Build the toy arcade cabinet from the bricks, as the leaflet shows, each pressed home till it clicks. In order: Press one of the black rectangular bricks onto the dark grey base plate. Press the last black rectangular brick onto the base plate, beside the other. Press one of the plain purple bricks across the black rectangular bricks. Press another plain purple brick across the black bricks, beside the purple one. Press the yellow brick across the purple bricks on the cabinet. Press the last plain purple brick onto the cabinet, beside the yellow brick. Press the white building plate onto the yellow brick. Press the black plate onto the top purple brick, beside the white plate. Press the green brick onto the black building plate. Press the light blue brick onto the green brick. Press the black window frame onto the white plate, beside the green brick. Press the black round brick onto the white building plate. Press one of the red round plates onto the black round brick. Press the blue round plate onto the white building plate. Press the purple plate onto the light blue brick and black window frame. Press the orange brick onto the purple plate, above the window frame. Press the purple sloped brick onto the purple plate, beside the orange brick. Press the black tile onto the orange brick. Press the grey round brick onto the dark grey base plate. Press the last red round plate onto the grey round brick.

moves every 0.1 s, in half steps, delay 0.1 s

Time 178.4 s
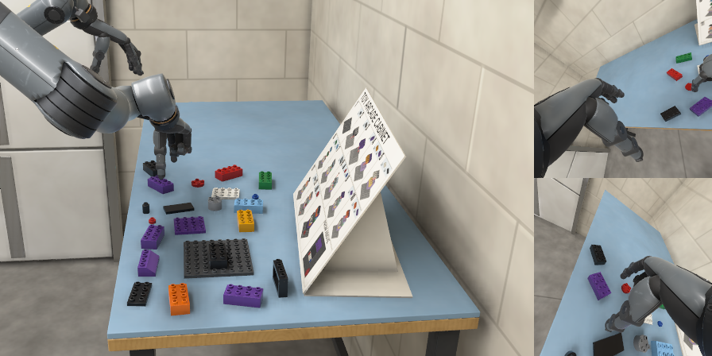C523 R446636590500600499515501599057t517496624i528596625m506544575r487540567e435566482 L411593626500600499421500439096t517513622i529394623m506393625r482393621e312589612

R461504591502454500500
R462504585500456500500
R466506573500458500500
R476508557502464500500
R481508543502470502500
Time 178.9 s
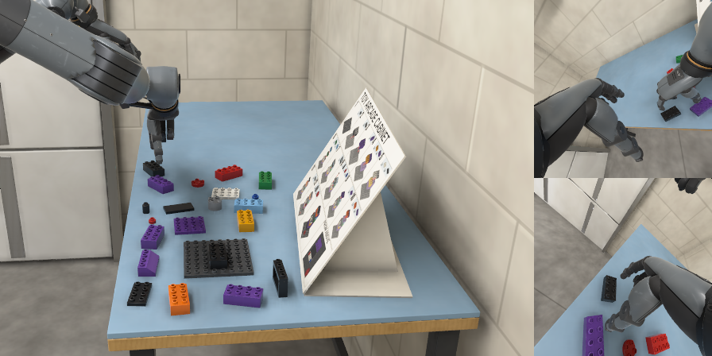C523 R436638613500600500474500596057t517496624i528596625m506544575r487540567e436561508 L411593626500600499421500439096t517513622i529394623m506393625r482393621e312589612

R489508524500478500500
R494506512500486500500
R498502504500492500500
R498500502
hold
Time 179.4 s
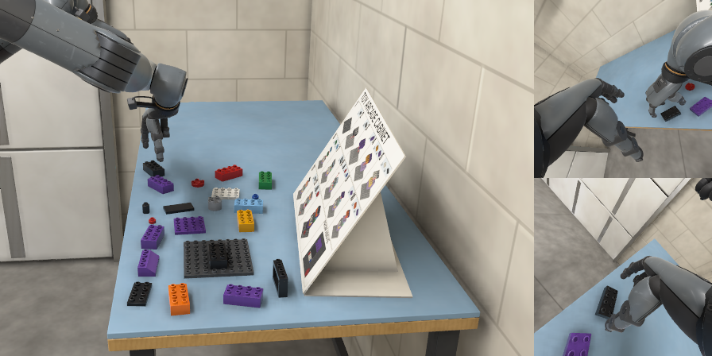C523 R434639618500600500459500591057t517496624i528596625m506544575r487540567e434561515 L411593626500600499421500439096t517513622i529394623m506393625r482393621e312589612

hold
R500500498
hold
hold
hold
R500514498
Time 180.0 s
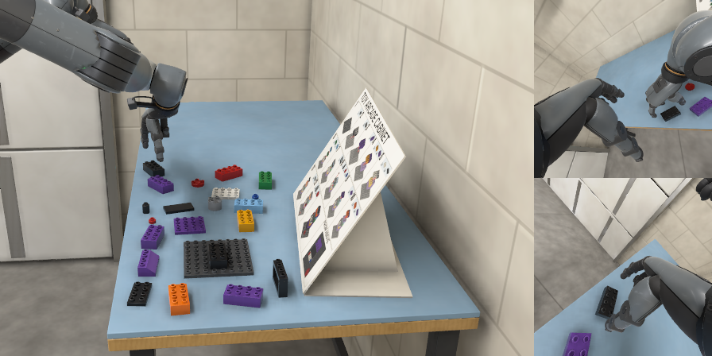C523 R434640618500600500459500591057t517496624i528596625m506544575r487540567e434561514 L411593626500600499421500439096t517513622i529394623m506393625r482393621e312589612

R500528498
R498534498
R498530500
R500528500
R500522500
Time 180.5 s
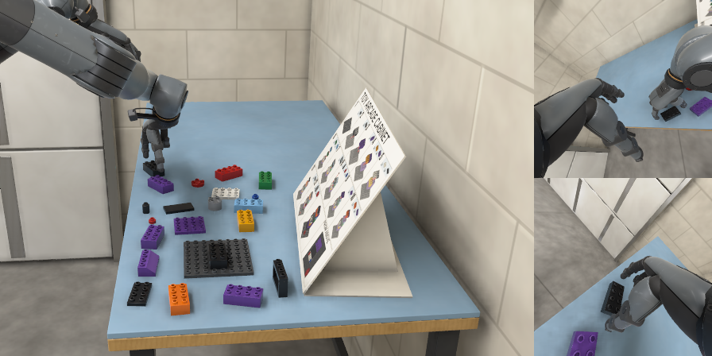C523 R433648618500600500459500591057t517496624i528596625m506544575r487540567e431564517 L411593626500600499421500439096t517513622i529394623m506393625r482393621e312589612

R500514500
R500508500e500498504
R500504500
hold
R498500500
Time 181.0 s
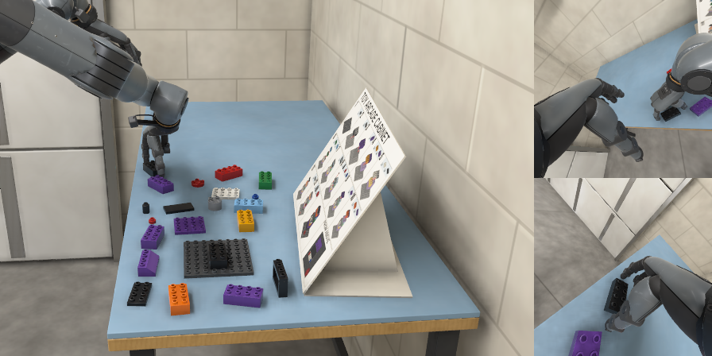C523 R434650618500600500459500591057t517496624i528596625m506544575r487540567e431564518 L411593626500600499421500439096t517513622i529394623m506393625r482393621e312589612

hold
Rt500503500i500497500
Rt500505500i499495500
Rt500505500i499495500
Rt500505500i500495500
Rt500505500i500495500
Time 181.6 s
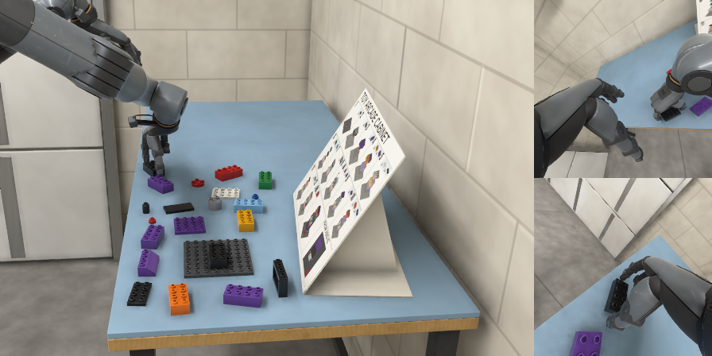C523 R433650618500600500459500591048t517502624i528590625m506544575r487540567e431564518 L411593626500600499421500439096t517513622i529394623m506393625r482393621e312589612

Rt500505500i500495500
Rt500504500i500495500
Rt500504500i500495500
Ri500495500
Rt500505500i499493500
Rt501522498i498478497m500500498r500500498
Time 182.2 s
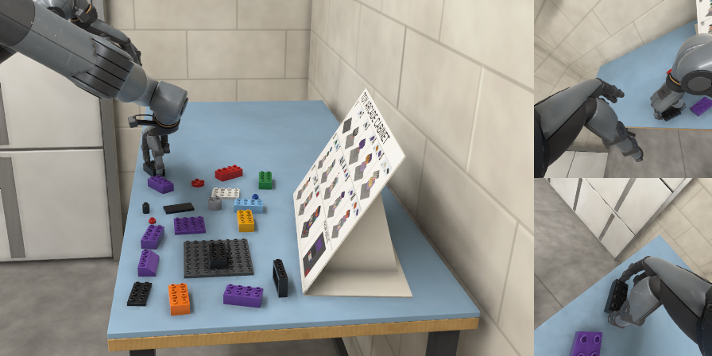C523 R433650618500600500459500591040t517507624i527583625m506544575r487540567e431564518 L411593626500600499421500439096t517513622i529394623m506393625r482393621e312589612

Rt503538493i497465491m500500497r500500497
Rt504542491i497461488m500500497
Rt506543490i497459487m500500497r500500497
Rt508543489m500500497r500500497
Rm500500497r500500497
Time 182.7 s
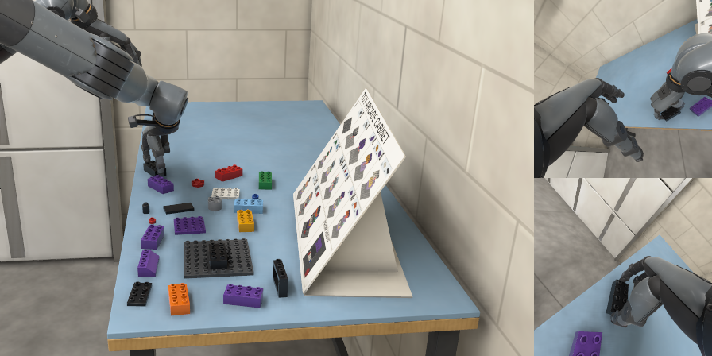C523 R433650618500600500459500591037t513510623i527582625m506544570r487540562e431564518 L411593626500600499421500439096t517513622i529394623m506393625r482393621e312589612

Rm500500497r500500497
R500496498
R504474490500504500500t509542489m500500497r500501497
R509452476500508500500
R521448449500510500500t510542489m500500497
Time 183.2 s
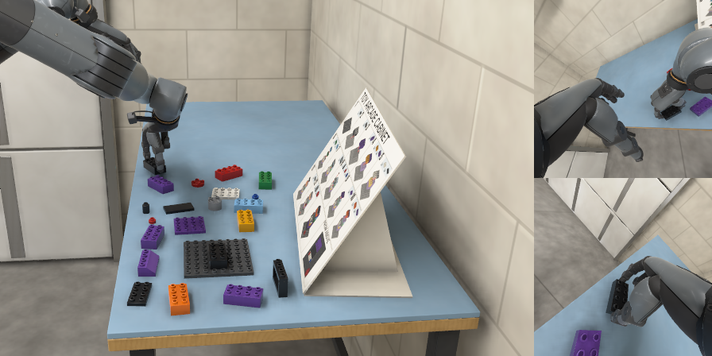C523 R434645615500600500462500592036t513510623i527582625m506544566r487541558e434562512 L411593627500600499421500439096t517513622i529394623m506393625r482393621e312589612

R528452423500512500500i497458486r500501499
R534462411500512500500
R535472407500512502500e523470403
R535480405500512502500
R535484405500512502500
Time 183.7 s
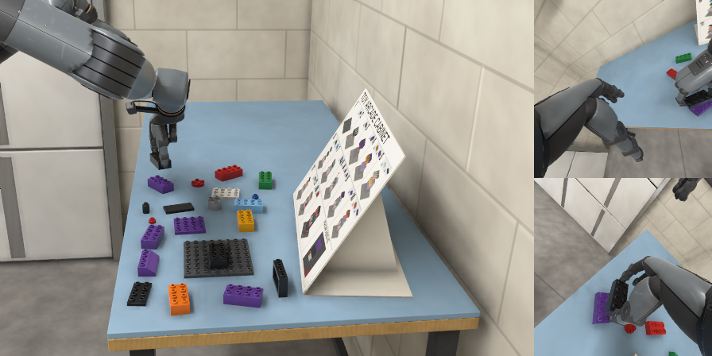C523 R443635591500600501473500596037t515510624i527582625m506544564r487542557e442555486 L411593626500600499421500439096t517513622i529394623m506393625r482393621e312589612

R535486403500512500500
R535490403498512500500
R535492403498510502500
R535494403498510502500
R535496405500510500500
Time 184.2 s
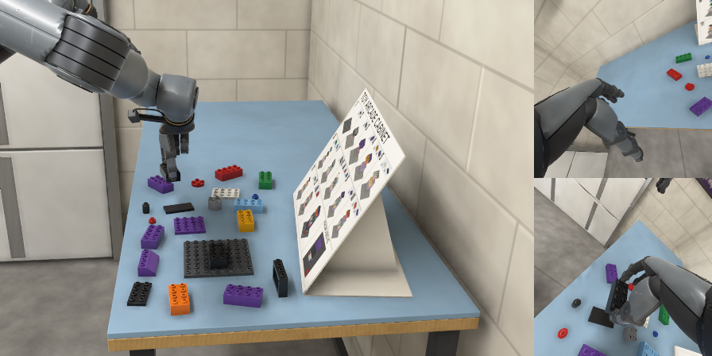C523 R453632565500600500484500599037t515510624i527582625m506544564r487542557e440545463 L411593626500600499421500439096t517513622i529394623m506393625r482393621e312589612

R535498405500510500500e484450440
R535502403498512500500e485450450
R535504403498512502500
R535504403500510502500
R535506405500510500500
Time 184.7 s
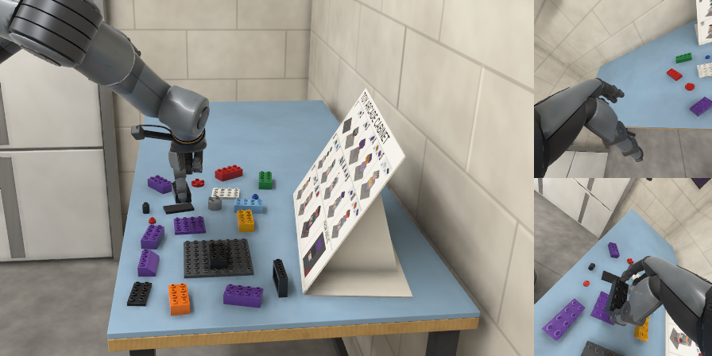C523 R463632538500600501494499600037t515510624i527582625m506544564r487542557e434533449 L411593626500600499421500439096t517513622i529394623m506393625r482393621e312589612

R535508407498512500500
R533512409498512500500
R530514417500510500500
R526516429500510500500
R520520443500508502500t509543489m500501499r500501499
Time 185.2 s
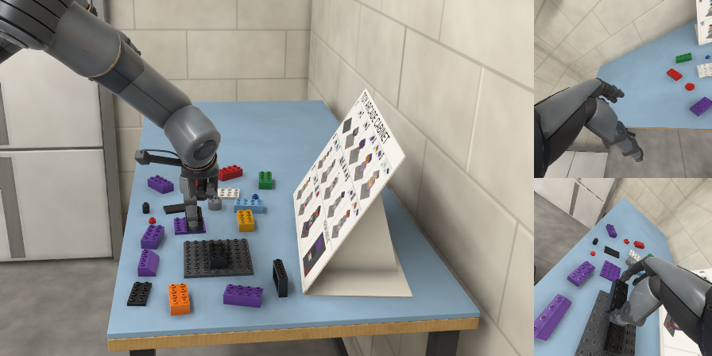C523 R471635514500600501505499600037t515510624i527582625m506544564r487542557e429527441 L411593626500600499421500439096t517513622i529394623m506393625r482393621e312589612

R517520458498508502500
R511518472498506500500
R506516484500504500500
R502510492500502500500
hold
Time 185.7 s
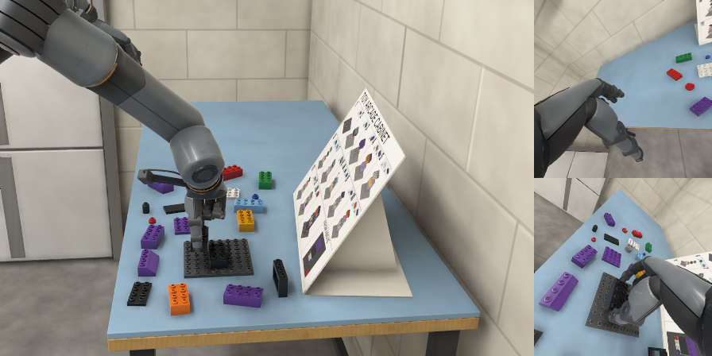C523 R474640507500600500509500600038t518509624i527582625m506545563r486543556e428530440 L411593626500600499421500439096t517513622i529394623m506393625r482393621e312589612

hold
hold
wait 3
R500500500500496500500
R500504500500492500500
R498514498500490500500
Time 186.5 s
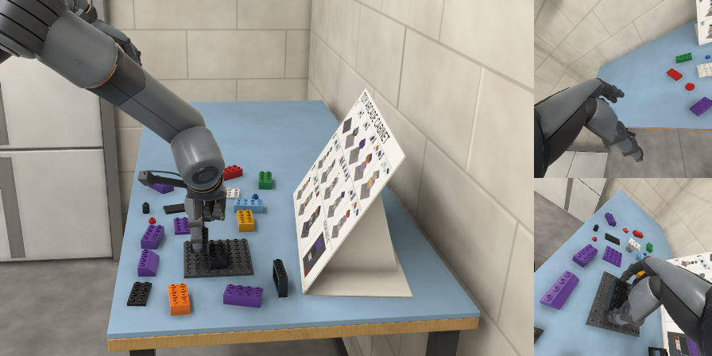C523 R474640507500600500507500600038t518509624i527582625m506545563r486543556e428531441 L411593626500600499421500439096t517513622i529394623m506393625r482393621e312589612

R500520498500492500500
R500522498500496500500
R500520500
R500514500t505543489e504506506
R500508500
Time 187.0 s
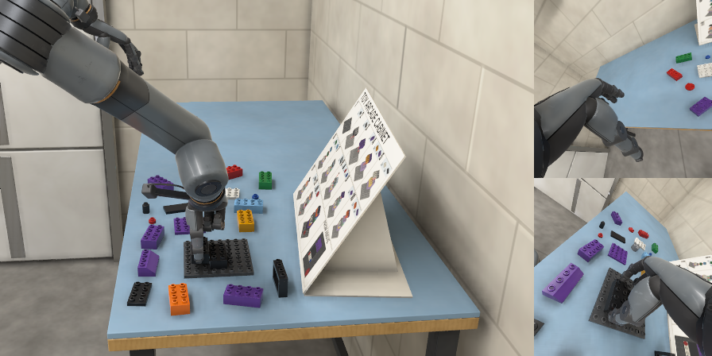C523 R473646507499600500503500600038t517509624i527582625m506545563r486543556e429535442 L411593626500600499421500439096t517513622i529394623m506393625r482393621e312589612

R504504500500500498500
R502506500
R502508500
R500508500
R500506500
